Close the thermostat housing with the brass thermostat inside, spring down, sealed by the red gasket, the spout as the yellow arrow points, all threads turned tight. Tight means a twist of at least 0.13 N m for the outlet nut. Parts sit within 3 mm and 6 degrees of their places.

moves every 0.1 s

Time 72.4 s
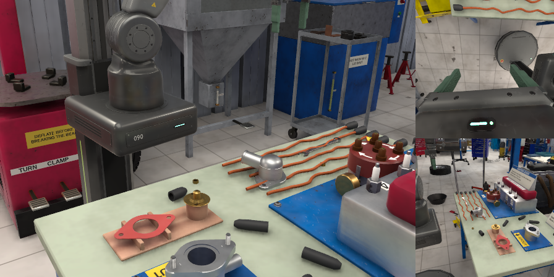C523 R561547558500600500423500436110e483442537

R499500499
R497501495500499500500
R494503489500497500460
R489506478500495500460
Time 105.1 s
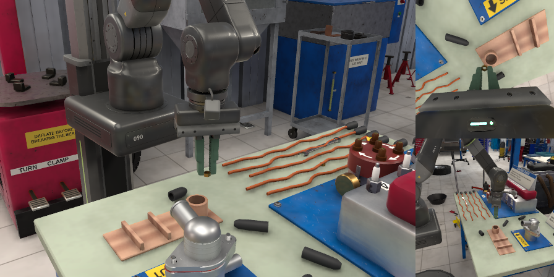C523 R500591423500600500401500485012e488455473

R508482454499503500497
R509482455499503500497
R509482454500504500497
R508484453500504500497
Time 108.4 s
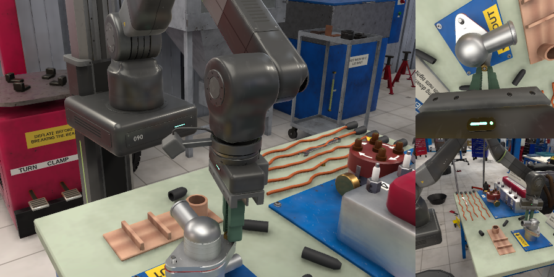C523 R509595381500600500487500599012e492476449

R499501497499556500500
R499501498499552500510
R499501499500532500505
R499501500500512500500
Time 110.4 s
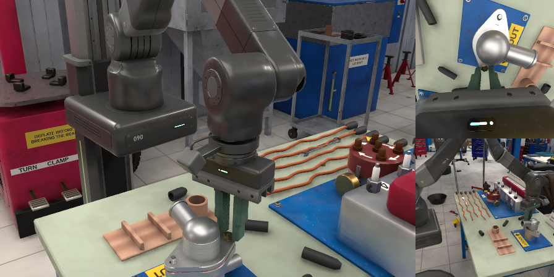C523 R508596382500600500414500552017e492475450

R497499502500445500500
R497499502500449500483
R498499502500469500500
R499499501500489500500
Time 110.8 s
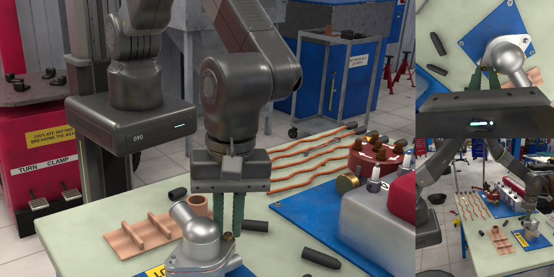C523 R507596383500600500400500495012e492475450

hold
R500499501500504500500
R501500500500524500500
R502500500500544500500
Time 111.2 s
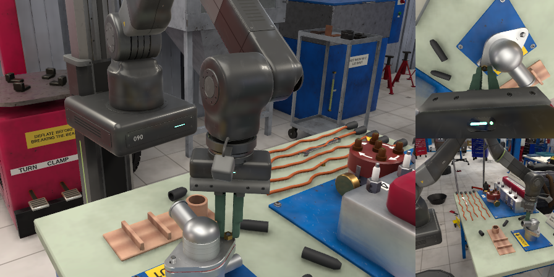C523 R508596382500600500402500519011e492475450

R502500500500553500500
R502500499500555500500
R502500499500555500500
R502500498500555500500
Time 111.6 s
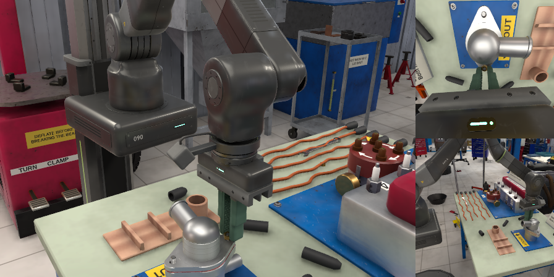C523 R509596382500600500448500585011e492476449

R501500498500555500500
R500500498500555500500
R500500497500555500500
R499500498500551500510
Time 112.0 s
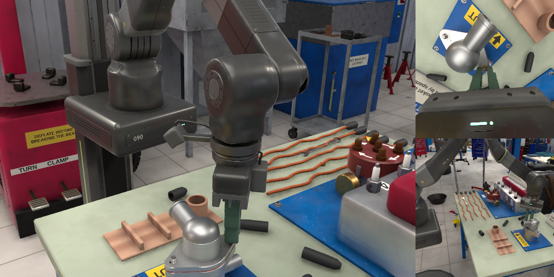C523 R509596381500600500528500596011e492476449

R499500499500532500506
hold
hold
R500499501500496500500
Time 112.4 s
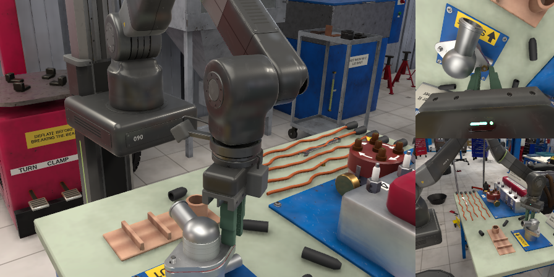C523 R509596380500600500545500589017e492477448

R500499502500477500500
R500499503500456500500
R500499504500447500500
R500499504500445500500
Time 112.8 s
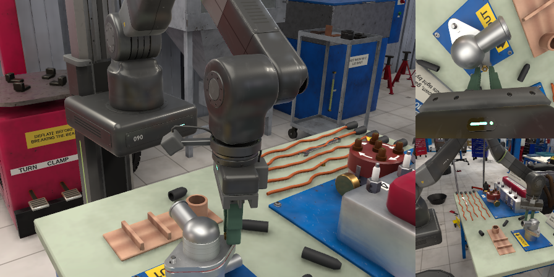C523 R509596381500600500482500598017e492476449

R499499504500445500500
R498499504500445500500
R498499503500445500500
R497499503500445500500
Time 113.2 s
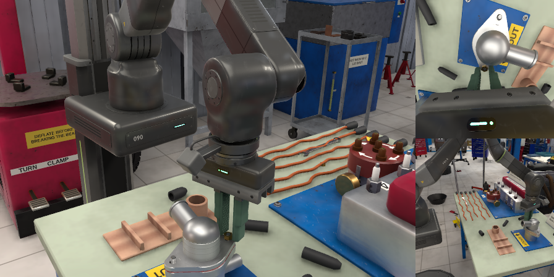C523 R508596382500600500415500552017e492475450

R497499502500445500500
R497499502500449500483
R498499501500468500500
R499499501500489500500
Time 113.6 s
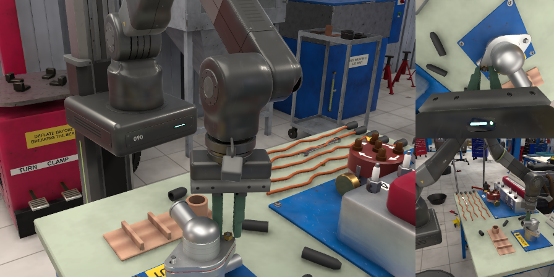C523 R507596382500600500400500495017e492475450

hold
R500499501500500500500
hold
R500499501500504500500
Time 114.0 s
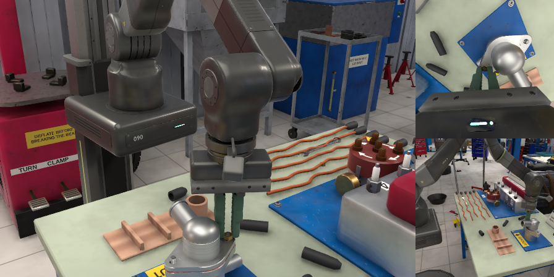C523 R507596382500600500400500495011e492475450

R501499501500523500500
R502500501500544500500
R502500500500553500500
R502500499500555500500
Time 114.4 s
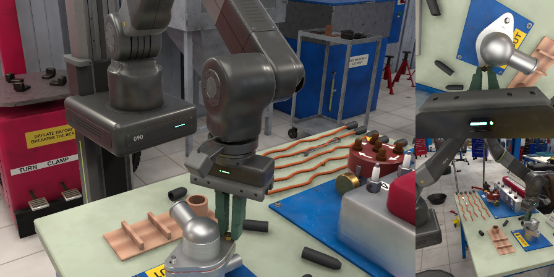C523 R508596382500600500418500557011e492475450

R502500499500555500500
R502500499500552500500
R501500499500539500500
R501500499500526500500
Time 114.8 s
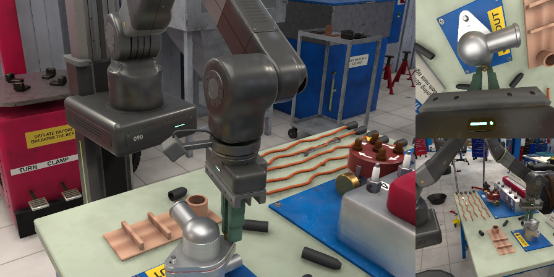C523 R509596381500600500471500596011e492476449

R500500499500520500500
R500500500500518500500
R500500500500518500500
R500500499500520500500
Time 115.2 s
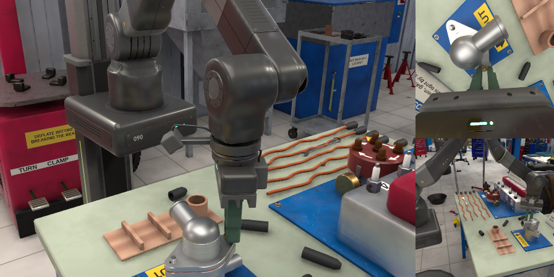C523 R509596381500600500500500600011e492476449

R500500499500533500500
R500500498500544500510
R500500499500530500506
R500499500500511500500
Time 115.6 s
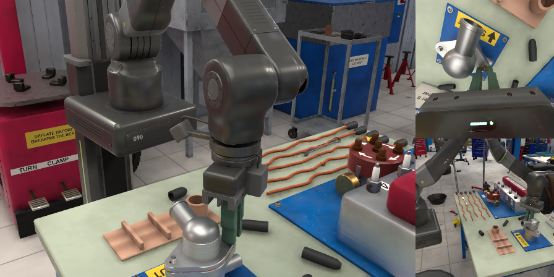C523 R509596380500600500545500589011e492477449

hold
hold
hold
hold
hold
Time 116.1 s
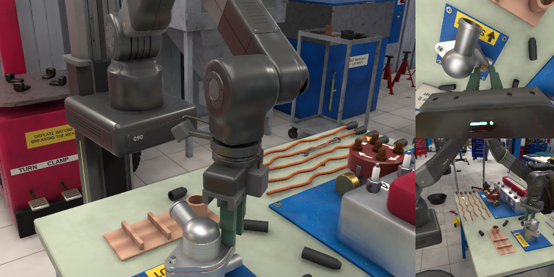C523 R509596380500600500546500589020e492477449

R499499501500496500500
R500499502500476500500
R501499503500456500500
R500499504500447500500
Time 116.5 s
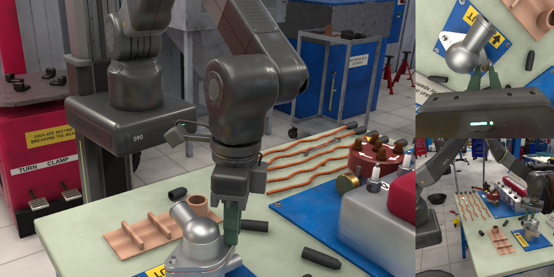C523 R509596381500600500513500599017e492477449

R499500504500445500500
R499500504500445500500
R499499504500445500500
R498499503500445500500
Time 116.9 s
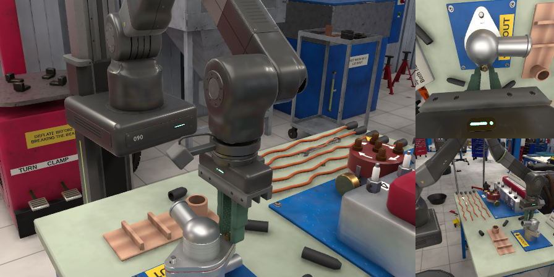C523 R508596382500600500435500576017e492476449

R497499503500445500500
R497499502500445500500
R497499502500449500483
R498499501500468500500
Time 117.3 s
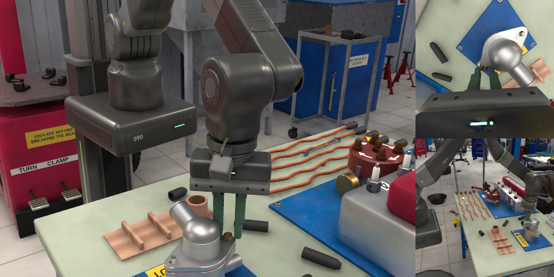C523 R507596382500600500400500505017e492475450

R499499501
hold
R500500501500500500500
hold
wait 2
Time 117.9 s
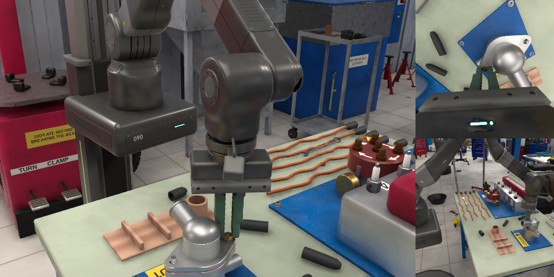C523 R507596382500600500400500495011e492475450

R501500501500523500500
R502500501500547500500
R502500500500554500500
R502500500500554500500
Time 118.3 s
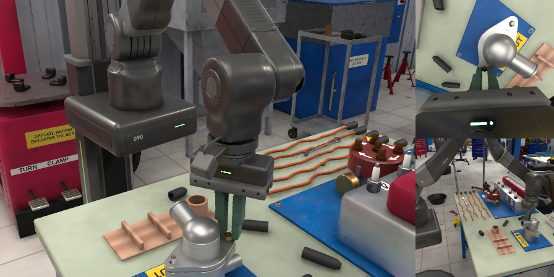C523 R508596382500600500408500539011e492475450

R502500499500555500500
R502500498500555500500
R501500498500555500500
R501500498500555500500
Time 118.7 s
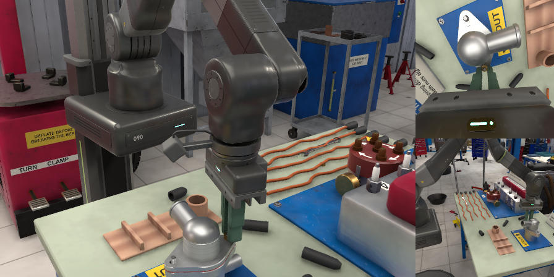C523 R509596381500600500477500597011e492476449

R500500498500555500500
R500500498500551500510
R500500499500532500506
hold
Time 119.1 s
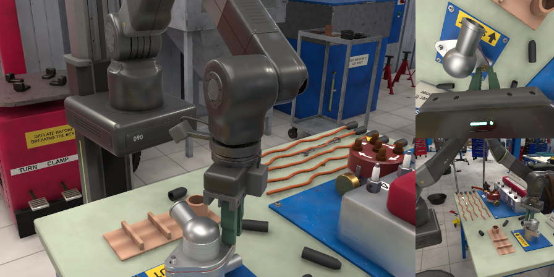C523 R509596380500600500544499590021e492477448

hold
R499499500500500500500
hold
R500499501499496500500
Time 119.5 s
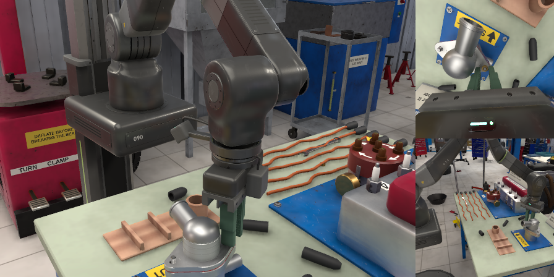C523 R509596380500600501546499589017e492477448

R500499502499477500500
R500499504500456500500
R500499505500447500500
R500499504500445500500
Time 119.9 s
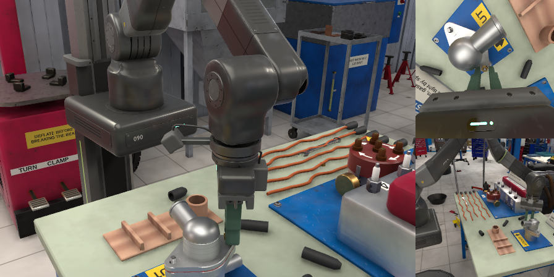C523 R509596381500600500492500600017e492476449

R499499504500445500500
R498499504500445500500
R498499503500445500500
R497499502500445500500
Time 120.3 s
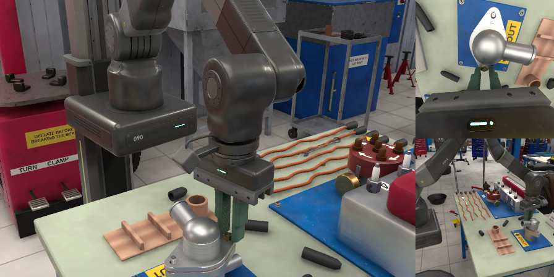C523 R508596382500600500420500561017e492475450

R497500502500445500500
R497499502500449500483
R498499501500468500500
hold
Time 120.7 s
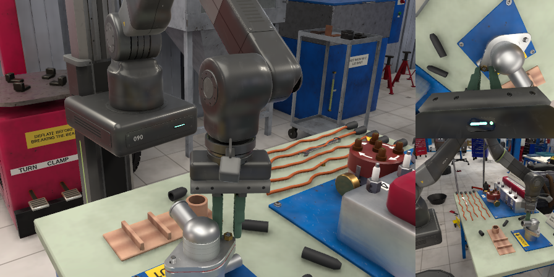C523 R507596382500600500400500496017e492475450

hold
hold
hold
R500499501500501500500
R500499501500507500500
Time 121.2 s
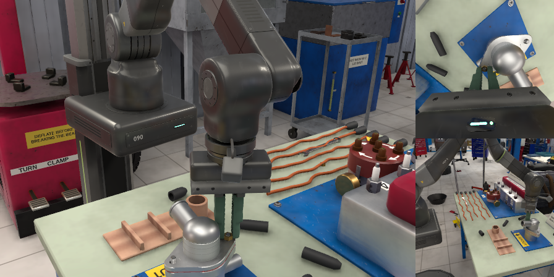C523 R507596382500600500400500497011e492475450

R500499501500515500500
R501499501500518500500
R501499501500518500500
R501499501500518500500
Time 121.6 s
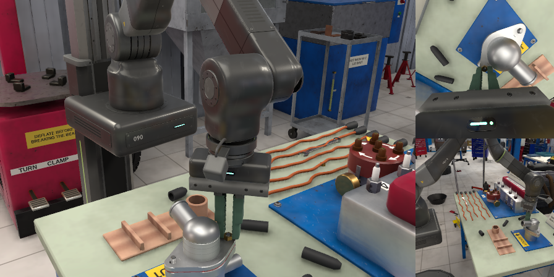C523 R508596382500600500403500524011e492475450

R501499501500521500500
R501499500500534500500
R502499500500547500500
R502499499500553500500
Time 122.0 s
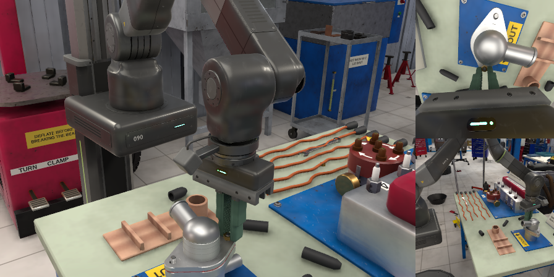C523 R508596382500600500431500573011e492475449

R502499499500555500500
R501499498500555500500
R501499498500555500500
R500499498500555500500
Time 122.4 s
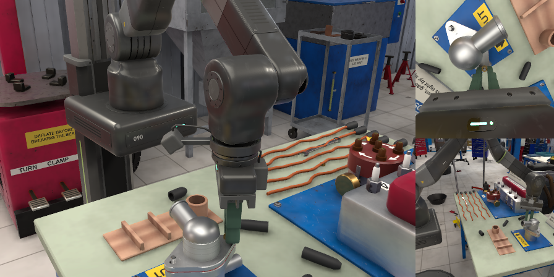C523 R509596381500600500508500600011e492476449

R500499498500551500510
R500499499500532500505
hold
R500499500
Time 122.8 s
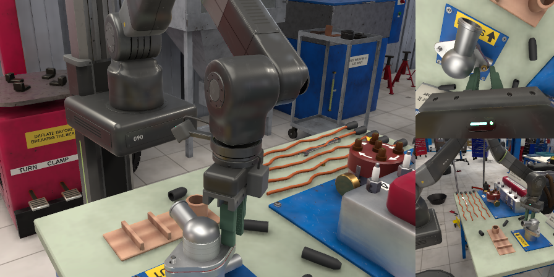C523 R509596380500600500546500589021e493477449

hold
hold
R500499501500496500500
R500499503500477500500
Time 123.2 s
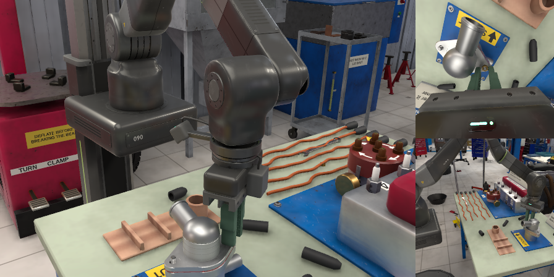C523 R509596380500600500539500592016e492477448

R500500504500456500500
R500499504500447500500
R500499504500445500500
R499499504500445500500
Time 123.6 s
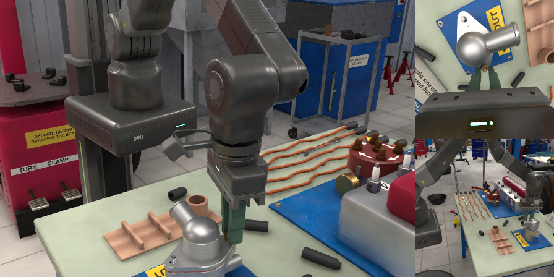C523 R509596381500600500461500592016e493476449

R498499504500445500500
R498499503500445500500
R497500503500445500500
R497500502500445500500
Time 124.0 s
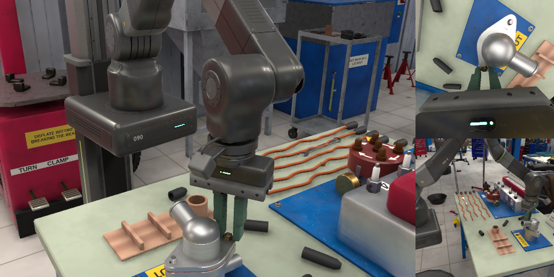C523 R508596382500600500406500533016e492475450

R497499501500449500484
R498499501500468500500
hold
hold
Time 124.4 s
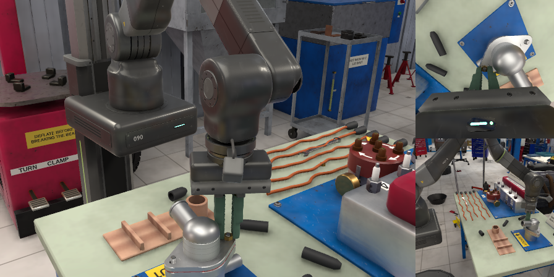C523 R507596382500600500400500495012e492475450

R500499501500504500500
R501499501500523500500
R502499501500544500500
R502499500500553500500
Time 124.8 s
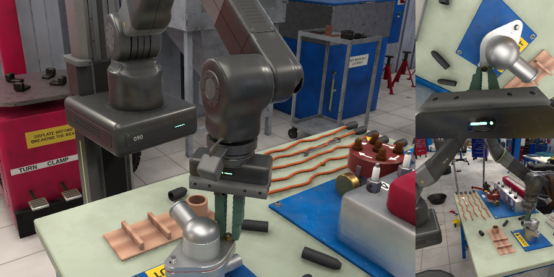C523 R508596382500600500408500539012e492475450

R502499500500555500500
R502499499500555500500
R502499499500555500500
R502499498500555500500
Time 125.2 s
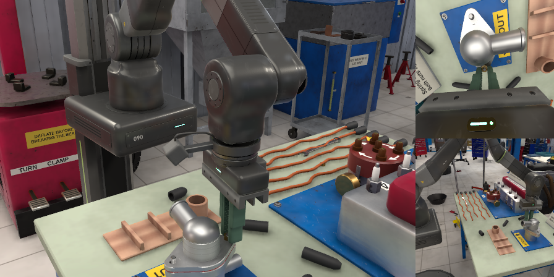C523 R509596381500600500467500594012e492476449

R501499498500555500500
R500499498500555500500
R500499498500551500510
R500499499499532500505
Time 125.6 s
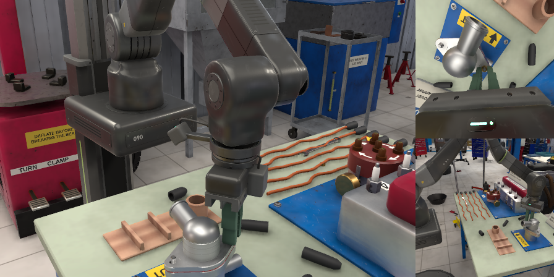C523 R509596380500600501542499591012e492477448

hold
R500499500
hold
R499499501500500500500
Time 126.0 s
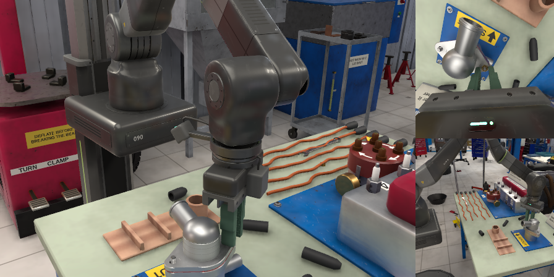C523 R509596380500600500545500589017e492477448

R500499501500496500500
R500499502500477500500
R500499504500456500500
R500499504500447500500
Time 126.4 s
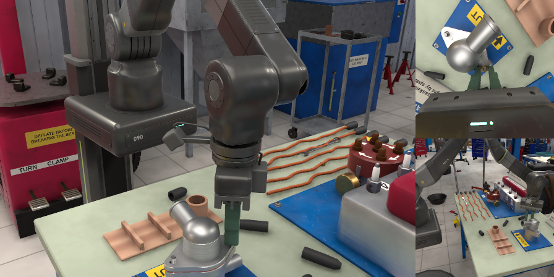C523 R509596381500600500502500600017e492477449

R500499504500445500500
R499500504500445500500
R498499504500445500500
R498499503500445500500
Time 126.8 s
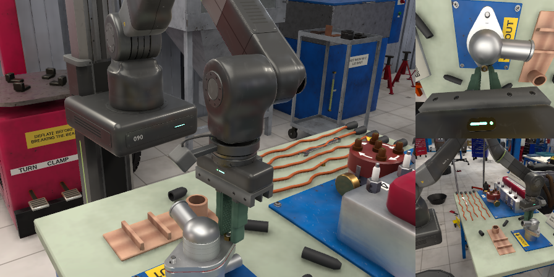C523 R508596382500600500427500569017e492476449

R498499503500445500500
R497500502500445500500
R497499501500449500483
R498499501500468500500
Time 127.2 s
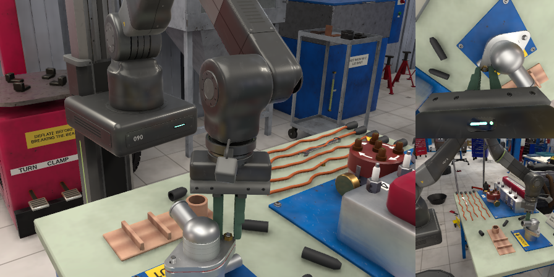C523 R507596382500600500400500499017e492475450

hold
hold
R500499501500500500500
hold
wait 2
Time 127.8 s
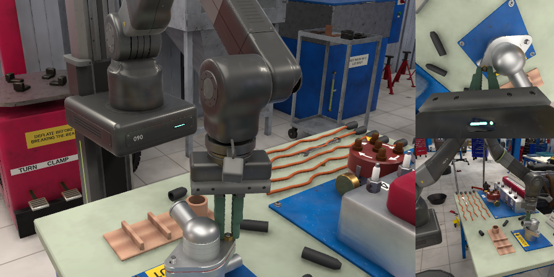C523 R507596382500600500400500495011e492475450

R501499501500523500500
R502499501500546500500
R502499500500554501500
R502499500500555500500
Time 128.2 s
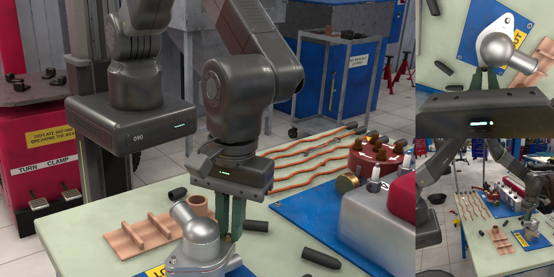C523 R508596382500600500418500557011e492475450

R502499499500555500500
R502499499500552500500
R501499499500540500500
R501499499500526500500
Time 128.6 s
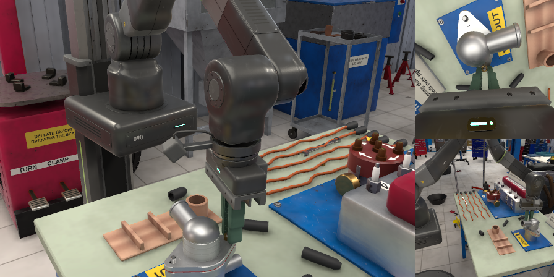C523 R509596381500600500472500596011e493476449

R500499500500519500500
R500499500500518500500
R500499500500518500500
R500499499500520499500
